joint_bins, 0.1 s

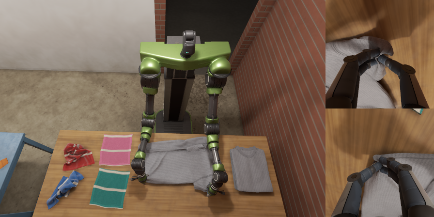R joints 10 23 83 19 -68 151, 673 -291 847, 4 0 -100, -95 -30 -4, 0, tips 0 -4 145, 12 6 148, -12 6 145. L joints 1 37 61 21 -61 147, 758 204 854, 5 0 -100, 89 -46 4, 0, tips 0 4 141, 12 -8 144, -12 -8 144. Torso joints 599. Base. Camera 798 -151 2293, -46 1 -89, 1 100 0

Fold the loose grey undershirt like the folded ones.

128 127 130 129 127 128 0 128 128 128 128 128 128 128 128 128 128 127 135 127 124 130 0 128 128 128 128 128 128 128 128 128 128 128 128 128
